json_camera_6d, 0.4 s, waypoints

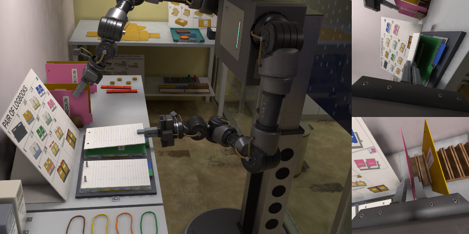R -381 -95 1499, -61 74 30, -12 -46 88, 20. L -129 60 1415, -99 9 -11, 3 89 46, 2. Base. Camera 1616, 5 -89 -46
{"right": {"position": [-0.381, -0.095, 1.499], "rotation": [-0.786, -0.496, -0.368, -0.123, -0.458, 0.880], "gripper": 0.020}, "left": {"position": [-0.129, 0.060, 1.415], "rotation": [-0.138, -0.452, 0.881, 0.034, 0.887, 0.460], "gripper": 0.002}, "base": [0.000, 0.000, 0.000]}

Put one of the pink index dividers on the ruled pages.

{"right": {"position": [-0.383, -0.092, 1.500], "rotation": [-0.785, -0.498, -0.369, -0.124, -0.457, 0.881], "gripper": 0.000}, "left": {"position": [-0.127, 0.070, 1.418], "rotation": [-0.132, -0.465, 0.875, 0.031, 0.881, 0.473], "gripper": 0.000}, "base": [0.000, 0.000, 0.000]}
